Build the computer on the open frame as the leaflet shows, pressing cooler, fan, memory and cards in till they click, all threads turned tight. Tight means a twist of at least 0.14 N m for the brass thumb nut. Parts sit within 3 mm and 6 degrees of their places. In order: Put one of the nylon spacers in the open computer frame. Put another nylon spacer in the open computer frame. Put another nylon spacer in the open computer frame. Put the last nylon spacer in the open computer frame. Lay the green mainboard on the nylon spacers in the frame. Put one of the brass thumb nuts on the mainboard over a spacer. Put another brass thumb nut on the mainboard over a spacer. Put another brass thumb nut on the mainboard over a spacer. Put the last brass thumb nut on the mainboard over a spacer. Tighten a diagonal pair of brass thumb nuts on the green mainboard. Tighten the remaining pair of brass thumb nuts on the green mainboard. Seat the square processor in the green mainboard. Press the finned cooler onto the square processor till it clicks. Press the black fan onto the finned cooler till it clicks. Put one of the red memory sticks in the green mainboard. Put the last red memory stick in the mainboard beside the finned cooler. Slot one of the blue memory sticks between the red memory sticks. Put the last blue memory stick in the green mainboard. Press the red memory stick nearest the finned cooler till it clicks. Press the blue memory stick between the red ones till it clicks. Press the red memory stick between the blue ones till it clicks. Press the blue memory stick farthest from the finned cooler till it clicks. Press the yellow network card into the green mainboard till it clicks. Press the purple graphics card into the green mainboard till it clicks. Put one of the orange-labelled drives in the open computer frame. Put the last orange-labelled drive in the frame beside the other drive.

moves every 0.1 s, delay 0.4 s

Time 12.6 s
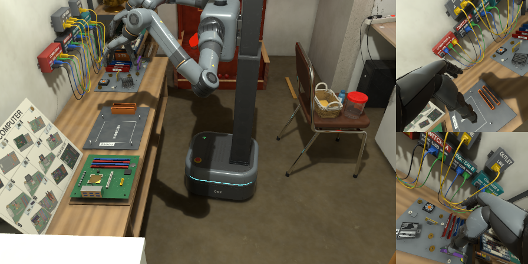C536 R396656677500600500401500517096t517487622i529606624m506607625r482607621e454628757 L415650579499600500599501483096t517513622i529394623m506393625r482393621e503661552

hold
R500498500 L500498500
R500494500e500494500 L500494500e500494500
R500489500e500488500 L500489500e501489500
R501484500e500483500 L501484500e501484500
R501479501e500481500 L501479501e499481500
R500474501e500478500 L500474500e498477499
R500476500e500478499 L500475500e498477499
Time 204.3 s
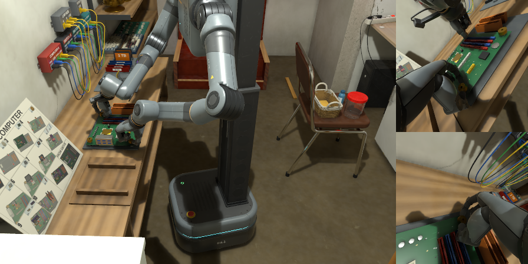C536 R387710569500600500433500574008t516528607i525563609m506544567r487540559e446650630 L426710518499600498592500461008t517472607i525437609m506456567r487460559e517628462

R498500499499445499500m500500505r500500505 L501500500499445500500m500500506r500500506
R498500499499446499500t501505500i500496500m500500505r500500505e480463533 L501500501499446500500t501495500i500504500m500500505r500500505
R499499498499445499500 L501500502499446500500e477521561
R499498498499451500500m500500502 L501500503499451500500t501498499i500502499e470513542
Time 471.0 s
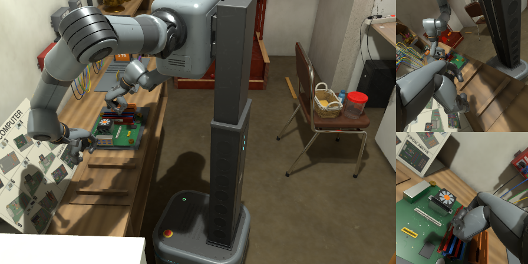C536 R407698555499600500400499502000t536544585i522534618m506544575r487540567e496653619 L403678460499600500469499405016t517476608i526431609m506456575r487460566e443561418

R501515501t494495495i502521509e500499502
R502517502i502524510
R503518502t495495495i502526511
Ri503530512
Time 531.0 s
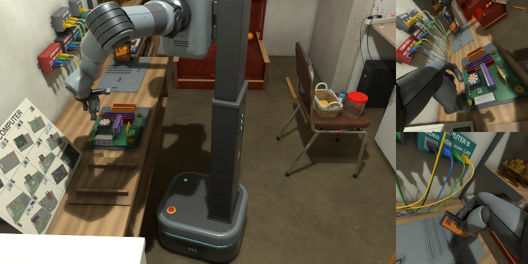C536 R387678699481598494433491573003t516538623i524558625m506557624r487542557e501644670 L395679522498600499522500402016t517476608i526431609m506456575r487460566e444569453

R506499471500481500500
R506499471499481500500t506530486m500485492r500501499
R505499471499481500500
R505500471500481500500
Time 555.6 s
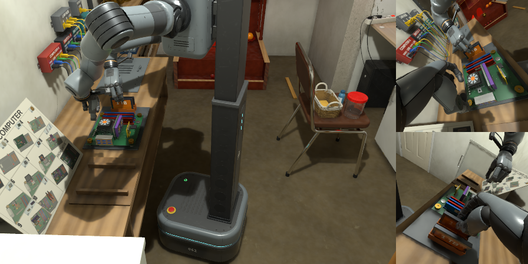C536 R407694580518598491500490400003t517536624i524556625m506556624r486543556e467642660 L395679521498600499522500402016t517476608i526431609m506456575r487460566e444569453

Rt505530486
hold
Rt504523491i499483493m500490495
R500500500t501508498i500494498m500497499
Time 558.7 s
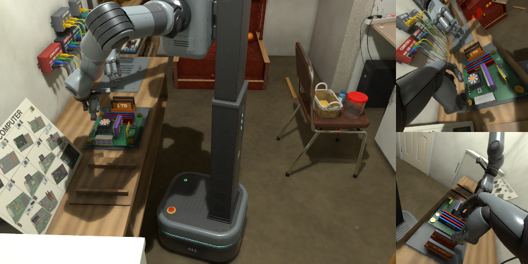C536 R407667580517598491500491400060t516509624i527585625m506585624r487541567e463636664 L395679522498600499522500402016t517476608i526431609m506456575r487460566e444569453

hold
hold
hold
hold
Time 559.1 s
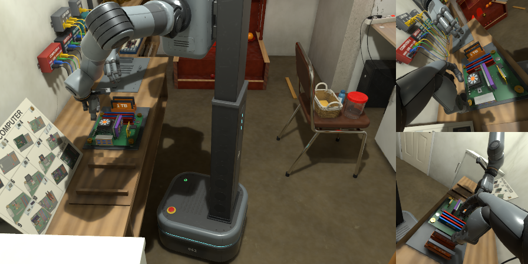C536 R407667580517598491500490400060t516509624i527585625m506585624r487541567e463636664 L395679522498600499522500402016t517476608i526431609m506456575r487460566e444569453

hold
hold
hold
hold
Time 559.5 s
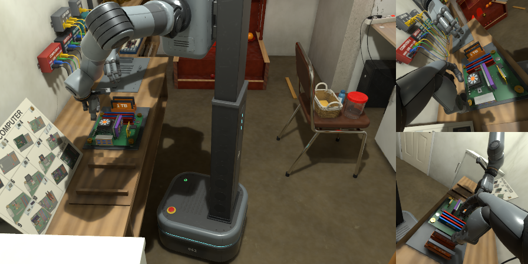C536 R407667580517598491500490400060t516509624i527585625m506585624r487541567e463636664 L395679522498600499522500402016t517476608i526431609m506456575r487460566e444569453

done
